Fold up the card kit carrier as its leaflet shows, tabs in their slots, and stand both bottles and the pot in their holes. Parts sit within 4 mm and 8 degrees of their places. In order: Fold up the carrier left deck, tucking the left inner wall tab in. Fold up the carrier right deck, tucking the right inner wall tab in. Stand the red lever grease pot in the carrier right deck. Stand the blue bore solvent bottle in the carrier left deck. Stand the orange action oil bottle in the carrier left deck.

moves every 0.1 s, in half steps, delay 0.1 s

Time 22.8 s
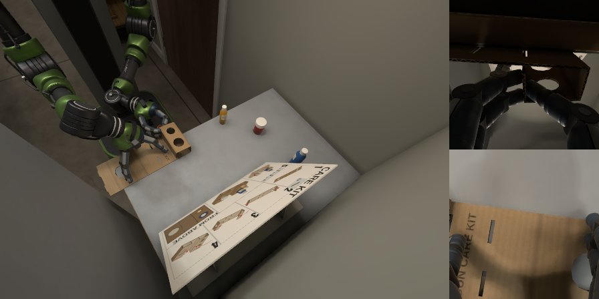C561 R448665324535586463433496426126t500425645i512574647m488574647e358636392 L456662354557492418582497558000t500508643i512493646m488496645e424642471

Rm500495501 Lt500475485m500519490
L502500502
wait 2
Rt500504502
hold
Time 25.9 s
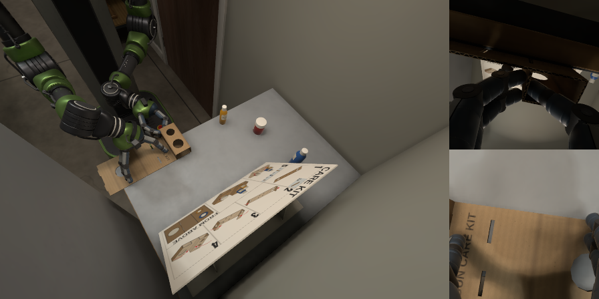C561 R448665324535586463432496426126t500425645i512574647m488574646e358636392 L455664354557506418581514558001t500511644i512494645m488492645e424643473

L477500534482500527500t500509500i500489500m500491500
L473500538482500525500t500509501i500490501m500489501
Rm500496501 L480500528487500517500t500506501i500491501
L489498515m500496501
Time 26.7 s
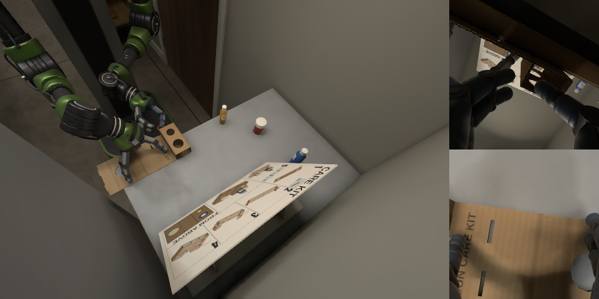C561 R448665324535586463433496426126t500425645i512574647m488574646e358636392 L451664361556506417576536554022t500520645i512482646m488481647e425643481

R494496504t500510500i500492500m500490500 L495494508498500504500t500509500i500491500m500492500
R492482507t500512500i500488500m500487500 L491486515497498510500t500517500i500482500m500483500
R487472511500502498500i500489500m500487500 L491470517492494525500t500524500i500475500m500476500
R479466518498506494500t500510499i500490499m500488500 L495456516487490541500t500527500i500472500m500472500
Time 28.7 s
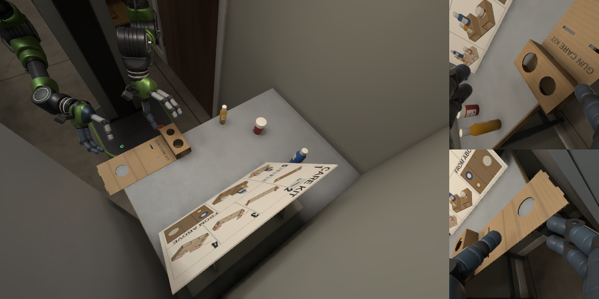C561 R412660338563536431430565471050t500466646i512533647m488532647e318638442 L463646354553562442429570509115t500566646i512434647m488434647e429640460

R477536482504514442500 L539522465485450563500
R479536482504514444500 L539522465487450563500
R481532483504512448500 L538522467487452561500
R483528485504512454500 L536522469486456559500
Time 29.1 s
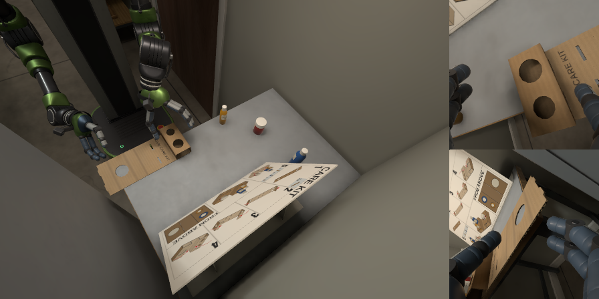C561 R409666335566519428451584477050t500466645i512533647m488533647e321639440 L469650349545574450411543484115t500566646i512434647m488434647e434638453

R487520489503510466500 L528518478488464547500
R491514493502506476500 L521510484490474533500
L512506493495486518500
R496502500
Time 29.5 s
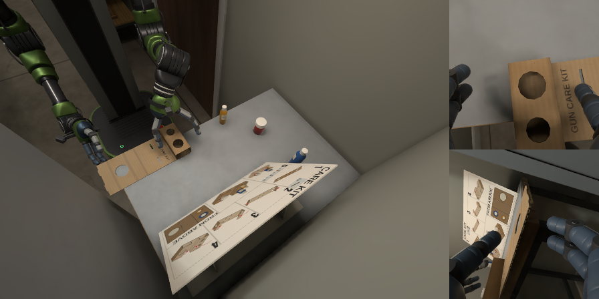C561 R407670332565504424471594481050t500466645i512533647m488533647e323641434 L474654344532583454409512460115t500566646i512434647m488434647e439637450

hold
L498498500
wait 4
R500500502
hold
hold
R500498500
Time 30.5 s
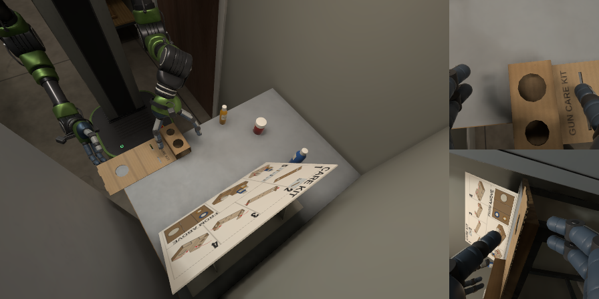C561 R407670332565504424472594481050t500466645i512533647m488533647e324641433 L474654344530584454410510459115t500566646i512434647m488434647e439637449

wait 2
R506498494t500505500i500495500m500495500 L500506502
R511500487 L500516502
R516498479t500505500i500495500m500495500 L500530502
R518496473t500505500i500495500m500495500 L500540502
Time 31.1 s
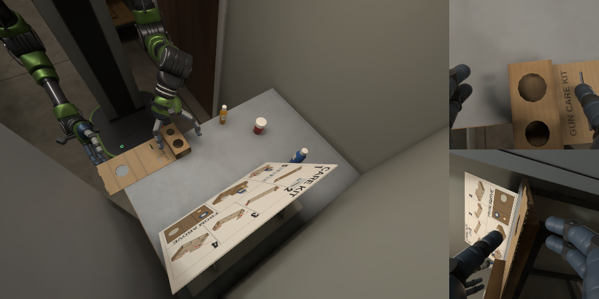C561 R407670331565504424472594481044t500469646i512530647m488530647e324641432 L474655344530584454410510459115t500566646i512434647m488434647e439637450

R520494472t500505500i500495500m500495500 L500546502
R518494475t500505500i500495500m500495500 L498546502
R514494479t500505500i500495500m500495500 L498540502
R511494485500502500500t500505500i500495500m500495500 L498530502
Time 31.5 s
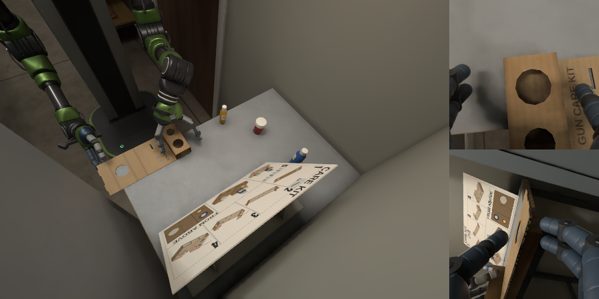C561 R411670327565504424472594481033t500474645i512525647m488525647e327642428 L474662344530584454410510459115t500566646i512434647m488434647e438637452

R505496492t500505500i500495500m500495500
Rt500505500i500495500m500495500
Rt500505500i500495500m500495500
Rt500505500i500495500m500495500
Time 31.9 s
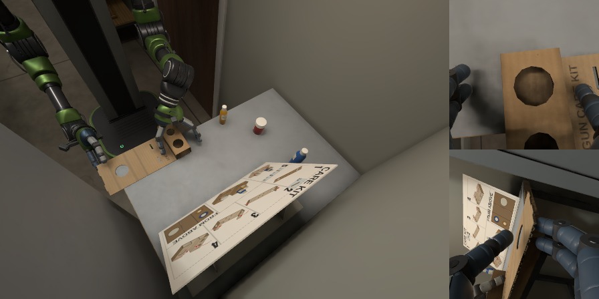C561 R412669325564504423472594481022t500480645i512519647m488519647e328642426 L474665344529583453409509458115t500566646i512434647m488434647e438638453

Rt500505500i500494500m500495500
Rt500505500i500494500m500495500 Lt500501500
Rt500505500i500494500m500495500
Rt500505500i500494500m500495500
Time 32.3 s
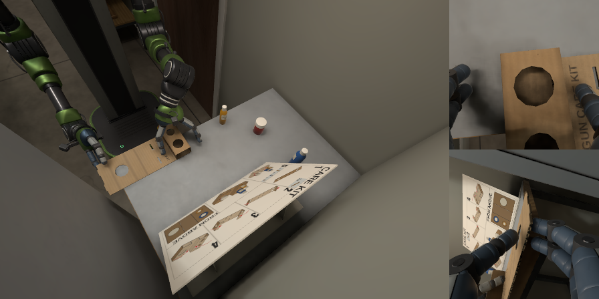C561 R412669325564504423472594481011t500486645i512514647m488514647e328642426 L474665344529583453409508459115t500566646i512434647m488434647e438638453

Rt500505500i500494500m500495500 Lt500501499
Rt500501500i500499499m500495500 L498512502
Rm500495500
Rt500507497i500492497m500496498 Lt500501500
